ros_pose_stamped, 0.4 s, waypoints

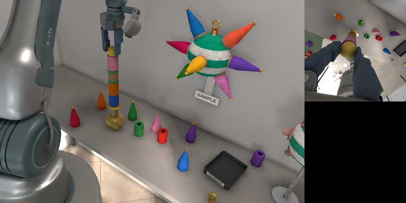R 575 219 412, 0 0 -100, 11 -99 0, 38. Base. Camera -108 -385 799, 70 43 -57, 56 -83 7
pose: {position: {x: 0.5750, y: 0.2185, z: 0.4120}, orientation: {x: 0.998, y: 0.057, z: 0.001, w: 0.001}}
gripper: {position: 0.0378}
base: {forward: 0.0000, left: 0.0000, turn_left: 0.000}

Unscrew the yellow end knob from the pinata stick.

pose: {position: {x: 0.5760, y: 0.2189, z: 0.4125}, orientation: {x: 0.995, y: 0.095, z: 0.005, w: 0.001}}
gripper: {position: 0.0500}
